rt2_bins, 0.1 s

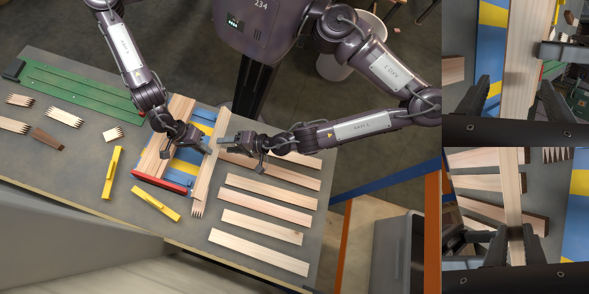R 448 85 144, -22 65 -73, 23 -69 -68, 18. L 389 126 143, 30 -76 -57, 21 -53 82, 62. Base. Camera 699 261 933, -35 -17 -92, -57 82 6

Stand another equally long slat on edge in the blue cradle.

0 128 125 127 124 126 128 254 125 133 129 134 131 137 111 128 128 128
